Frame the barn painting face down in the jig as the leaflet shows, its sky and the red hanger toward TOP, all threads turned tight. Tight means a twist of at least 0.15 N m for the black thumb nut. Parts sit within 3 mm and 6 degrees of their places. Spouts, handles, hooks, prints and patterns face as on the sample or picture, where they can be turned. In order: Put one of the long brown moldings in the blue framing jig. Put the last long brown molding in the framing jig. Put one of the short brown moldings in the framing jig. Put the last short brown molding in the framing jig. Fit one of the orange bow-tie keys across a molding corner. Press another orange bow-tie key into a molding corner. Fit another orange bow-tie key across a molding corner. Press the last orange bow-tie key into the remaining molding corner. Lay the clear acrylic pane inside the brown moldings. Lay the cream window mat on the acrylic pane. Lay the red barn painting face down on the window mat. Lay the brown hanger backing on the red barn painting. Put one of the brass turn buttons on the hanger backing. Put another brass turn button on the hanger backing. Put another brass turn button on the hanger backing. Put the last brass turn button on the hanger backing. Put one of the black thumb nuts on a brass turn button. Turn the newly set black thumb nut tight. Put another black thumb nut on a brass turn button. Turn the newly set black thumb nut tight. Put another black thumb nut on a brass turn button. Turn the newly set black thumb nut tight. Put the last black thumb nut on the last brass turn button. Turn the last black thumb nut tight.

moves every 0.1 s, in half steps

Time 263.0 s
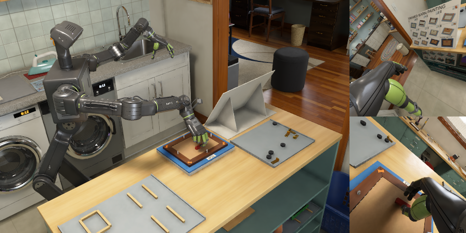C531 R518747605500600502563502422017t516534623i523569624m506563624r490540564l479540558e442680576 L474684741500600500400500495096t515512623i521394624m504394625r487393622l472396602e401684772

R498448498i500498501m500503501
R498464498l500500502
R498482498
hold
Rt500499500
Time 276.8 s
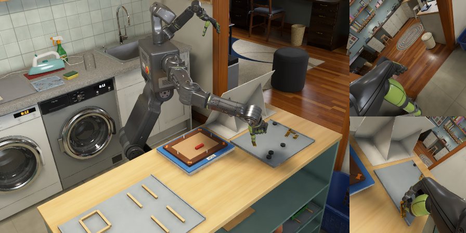C531 R579734587501600500542500591000t514541624i523553625m506545563r490542556l478542551e506675595 L559684843500600500405500468096t515512623i521394624m504394625r487393622l472396602e480684853

R395492525502442500500t508519492i497480490r499502499
R393496525502442500500i496479489
R393500525502442502500t510518492i498479490
R395504525502442502500t511520492i501482492
R395506525504442502500
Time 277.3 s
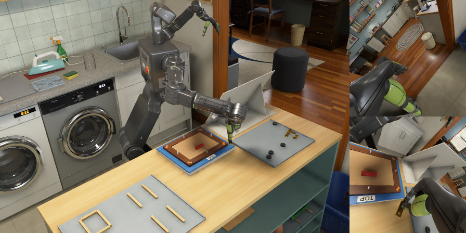C531 R552734593501600501491499600000t517539625i519554626m506545563r490543556l478542551e490672594 L559684843500600500405500468096t515512623i521394624m504394625r487393622l472396602e480684853

R395508525504442502500
R395512525502442502500i495479489
R399520525502444502500e444494509
R409528522502450502500
R440534516502468502500t510520491i501480491
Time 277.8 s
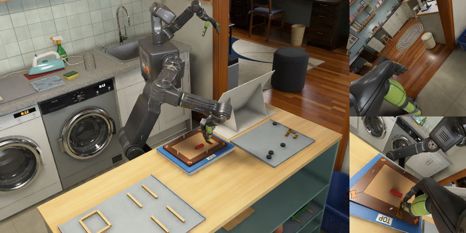C531 R525739599500600502443498582000t517539625i517554625m506545563r490543556l478542551e475670596 L558684843500600500405500468096t515512623i521394624m504394625r487393622l472396602e480684853

R470536507500486502500t508521491i503482492
R490524502500494502500t503521491i503483493
Rt496518493
Rt492514494i503482492
Rt491513495i504481492
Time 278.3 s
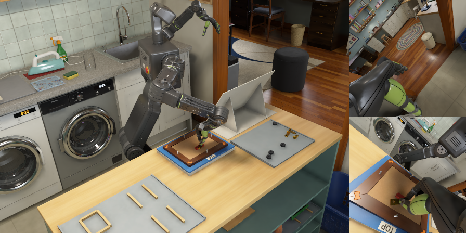C531 R521744599499600502438498578000t528544623i518554626m506545563r490543556l478542551e474670597 L559684843500600500405500468096t515512623i521394624m504394625r487393622l472396602e480684853

hold
Rt489515494i500480490
hold
Rt490515494i504482492
R500500502
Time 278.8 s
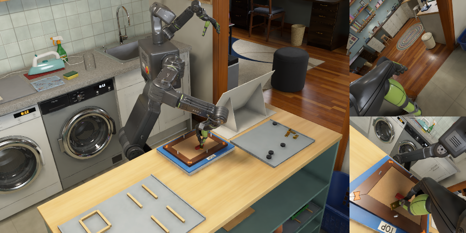C531 R521744599499600502438498578000t526542623i516554625m506545563r490543556l478542551e474670597 L558684843500600500405500468096t515512623i521394624m504394625r487393622l472396602e480684853

R502500502t489515494
hold
Rt489515494i504480491
hold
hold
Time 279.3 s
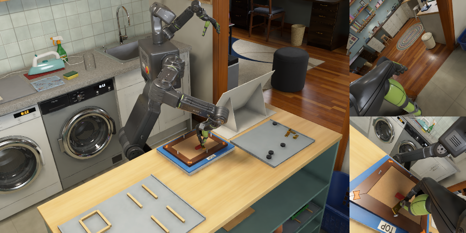C531 R522744600499600502438498578000t522541624i516555626m506545563r490543556l478542551e475670596 L558684843500600500405500468096t515512623i521394624m504394625r487393622l472396602e480684853

Rt490514494i504481492
Rt490513495i503482493
Rt490512495i503484493
Rt493512495
Rt499512496i503485494
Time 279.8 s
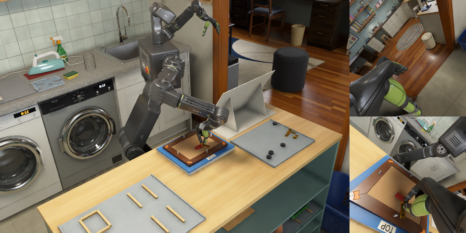C531 R522744600499600502438498578000t510539624i516553625m506545563r490543556l478542551e475670596 L558684843500600500405500468096t515512623i521394624m504394625r487393622l472396602e480684853

Rt504512496i502488495
R498498500500504500500t507512497i502489496
R498498500504514498500i501490496
R498498500506526496500t507512496
R498498498508534494500
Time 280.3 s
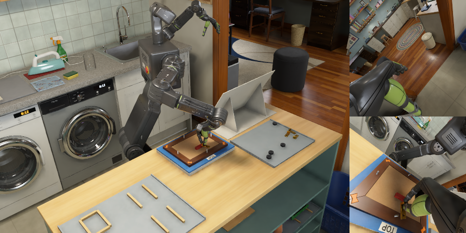C531 R522744600500600504443497582000t510538624i516553625m506545563r490543556l478542551e473671597 L559684843500600500405500468096t515512623i521394624m504394625r487393622l472396602e480684853

R498496498508538494500
R498496500508538494500
R496498500508538494500
R496498498508534496500
R498498500508528496500
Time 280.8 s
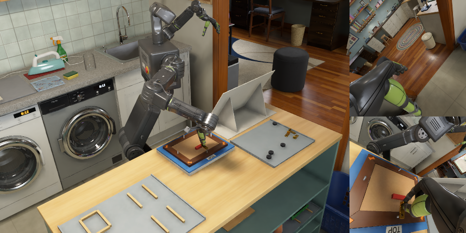C531 R522744599507599510474492596000t512538624i516553625m506545563r490543556l478542551e465673599 L558684843500600500405500468096t515512623i521394624m504394625r487393622l472396602e480684853

R500498500504518498500t506513496i502490496
hold
hold
hold
R500498502502482496500
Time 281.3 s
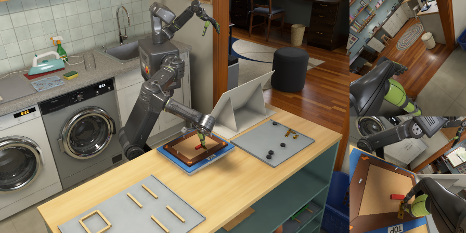C531 R522744599510599512485490598000t513538624i517553625m506545563r490543556l478542551e463674600 L558684843500600500405500468096t515512623i521394624m504394625r487393622l472396602e480684853

R500500502502466494500
R500500502502458494500
R502500504502456494500t506513496i501490496
R502500502502458494500
R502498502502466494500
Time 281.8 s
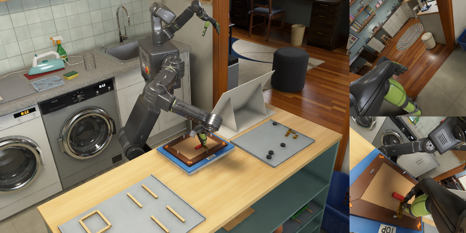C531 R522745600510598517451490586000t515538625i516554625m506545563r490543556l478542551e469674598 L558684843500600500405500468096t515512623i521394624m504394625r487393622l472396602e480684853

R500498502500480496500
hold
hold
hold
R496500500494490496500
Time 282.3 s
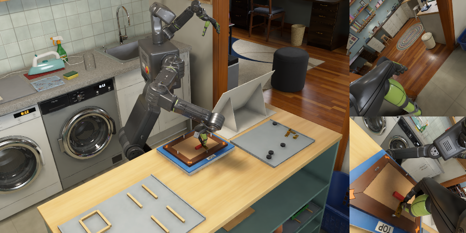C531 R522745600510598518442491581000t515538625i516554625m506545563r490543556l478542551e471674597 L558684843500600500405500468096t515512623i521394624m504394625r487393622l472396602e480684853

R496504498490480492500
R496504500492484492500
R498504502
R500504502500500500500
R502504502
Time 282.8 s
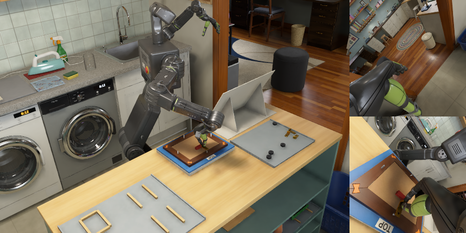C531 R522746599513598515435497576000t515538625i516554625m506545563r490543556l478542551e470674598 L558684843500600500405500468096t515512623i521394624m504394625r487393622l472396602e480684853

R500502502
R498502502
R498504500
R500506500
R500506500
